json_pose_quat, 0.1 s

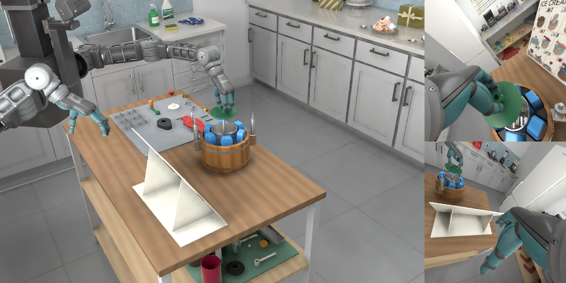R 401 -400 394, 0 0 -100, 98 17 0, 96, tips 15 -12 123, 21 106 124, 4 106 125, -13 107 122. L 734 79 257, 1 0 -100, -75 66 -1, 23, tips 16 -26 124, 24 -64 126, 6 -64 125, -11 -43 56. Base. Camera 1088 -1455 1035, -22 83 -51, 97 23 -6
{"right": {"position": [0.401, -0.400, 0.394], "rotation": [0.001, -0.643, -0.766, 0.001], "gripper": 0.096, "thumb": [0.015, -0.012, 0.123], "index": [0.021, 0.106, 0.124], "middle": [0.004, 0.106, 0.125], "ring": [-0.013, 0.107, 0.122]}, "left": {"position": [0.734, 0.079, 0.257], "rotation": [0.002, -0.412, 0.911, -0.003], "gripper": 0.023, "thumb": [0.016, -0.026, 0.124], "index": [0.024, -0.064, 0.126], "middle": [0.006, -0.064, 0.125], "ring": [-0.011, -0.043, 0.056]}, "base": [0.000, 0.000, 0.000]}

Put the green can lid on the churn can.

{"left": {"position": [0.734, 0.080, 0.257], "rotation": [-0.005, -0.412, 0.911, -0.009], "gripper": 0.008, "thumb": [0.019, -0.049, 0.117], "index": [0.022, -0.049, 0.122], "middle": [0.006, -0.056, 0.121], "ring": [-0.010, -0.043, 0.056]}}
